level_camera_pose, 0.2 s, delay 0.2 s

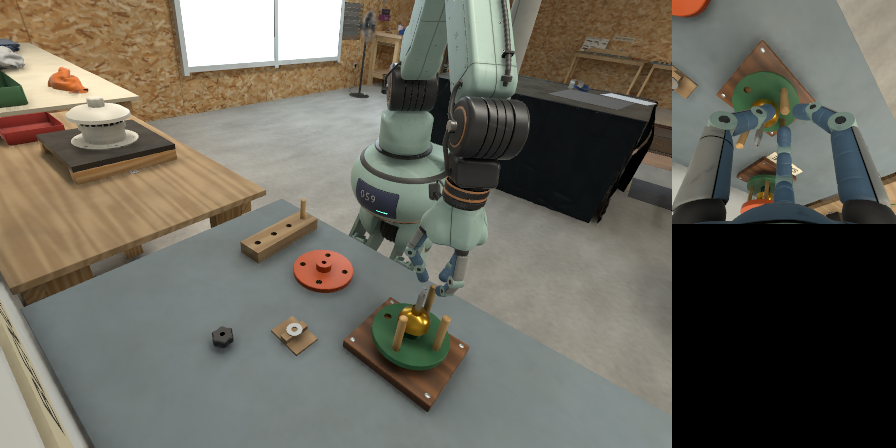R 198 372 427, 1 100 1, 92 0 -40, 25, tips 0 -20 146, 18 10 147, -18 10 147. Base. Camera 1312, 5 55 84, 100 -9 0
R550593357501600501592500460025t500500500i500500500m500500500 B500500500

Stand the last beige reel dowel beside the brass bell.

R543575365500600501588500453024i500499499m500500499
